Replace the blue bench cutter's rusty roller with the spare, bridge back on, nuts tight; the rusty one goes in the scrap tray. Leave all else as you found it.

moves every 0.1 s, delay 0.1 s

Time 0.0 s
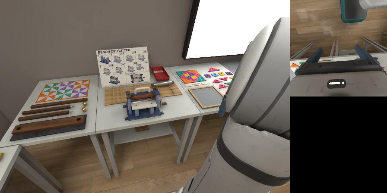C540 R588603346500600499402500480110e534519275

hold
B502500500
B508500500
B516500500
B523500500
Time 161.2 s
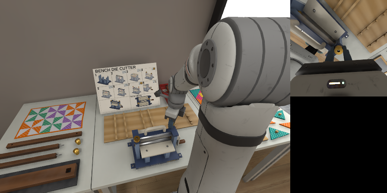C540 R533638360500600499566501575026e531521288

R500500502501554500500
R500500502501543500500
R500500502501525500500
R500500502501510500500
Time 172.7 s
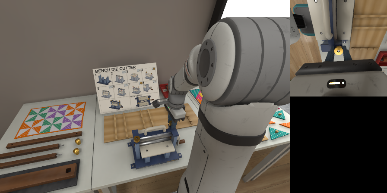C540 R533638359500600499493501600026e531521288

R500500502501564500500
R500500502501564500500
R500500502501562500500
R500500502501554500500
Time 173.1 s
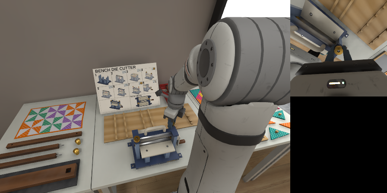C540 R533638360500600499566501575026e531521288

R500500502501540500510
R500500502501510500509
R500500502501480500500
R500500501501457500500
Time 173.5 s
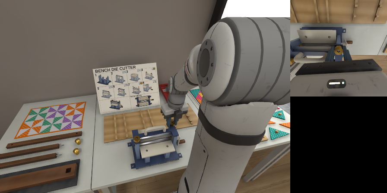C540 R533638360500600500593500537034e531521288

R500500500500444499500
R500499499500439499500
R500500500500438500500
R500500500500438500500
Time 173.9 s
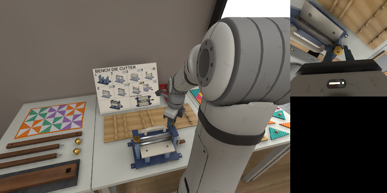C540 R533638360500600500538500592035e531521288

R500500500500437500500
R500500500500437499500
R501500500500438499500
R500499500499438500500
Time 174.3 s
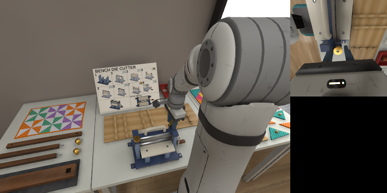C540 R533638360500600500461500592035e531521288

R500499500499438500500
R500500500500438500500
R500500500500438499500
R500500500500437499500
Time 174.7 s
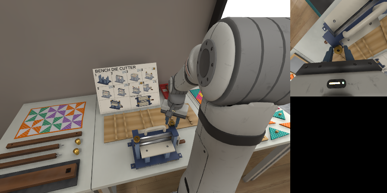C540 R533638360500600500401500517035e531521288

R500500500500437500500
R500500500500438500500
R500500500500438499500
R500500500500438499500
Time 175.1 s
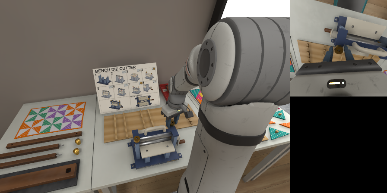C540 R533638360500600500419500442035e531521288

R500500499499438500500
R500499500499438500500
R500499500500437500500
R500500500500437500500
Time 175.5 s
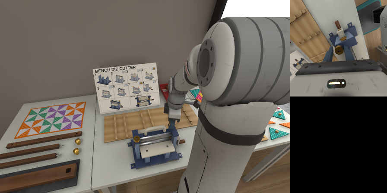C540 R533638360500600499506499400035e531521288

R500500500500439500465
R500500500500448500500
R500500500501462500500
R500500502501491500500
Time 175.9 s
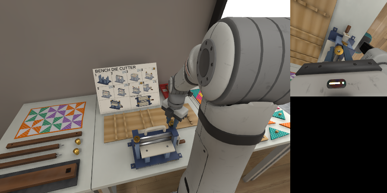C539 R533638360500600499572499430027e531521288

R500500502501522500500
R500500502501545500500
R500500502501557500500
R500500502501562500500
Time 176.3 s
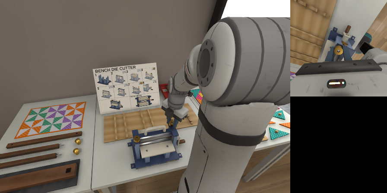C540 R533638360500600499550499413027e531521288

R500500502501564500500
R500500502501564500500
R500500502501564500500
R500500502501564500500
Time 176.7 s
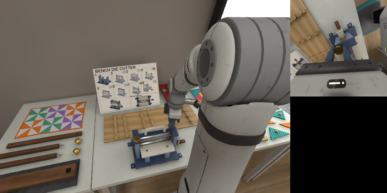C540 R533638360500600499463499407027e531521288

R500500502501564500500
R500500502501564500500
R500500502501564500500
R500500502501564500500
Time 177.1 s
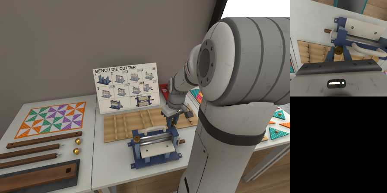C540 R533638359500600499404500471027e531521288

R500500502501563500500
R500500502501563500500
R500500502501564500500
R500500502501564500500
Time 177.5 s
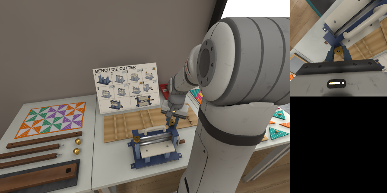C540 R533638359500600499412500547027e531521288

R500500502501564500500
R500500502501564500500
R500500502501564500500
R500500502501564500500
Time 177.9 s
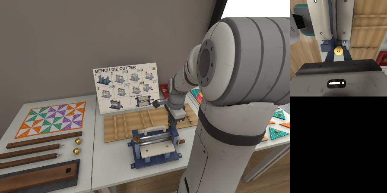C540 R533638360500600499483501598027e531521288

R500500502501564500500
R500500502501563500500
R500500502501562500500
R500500502501554500500
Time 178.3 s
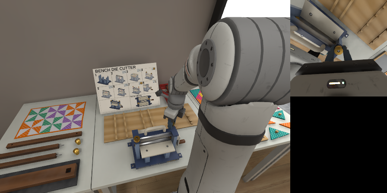C540 R533638360500600499574500568027e531521288

R500500502501544500500
R501500499500482500500
hold
hold
